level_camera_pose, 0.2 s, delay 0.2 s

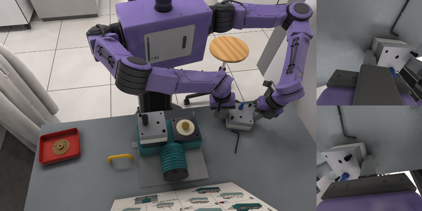R 277 785 510, 29 96 -5, -95 29 15, 0. L 395 785 491, -27 96 4, -95 -28 15, 0. Base. Camera 807, -1 81 58, 100 1 0
R569696378529596495405529515000 L599696373473596504405472515000 B500500500

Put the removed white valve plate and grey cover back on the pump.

R572695377531595495406531515000 L596696373470595504406469515000
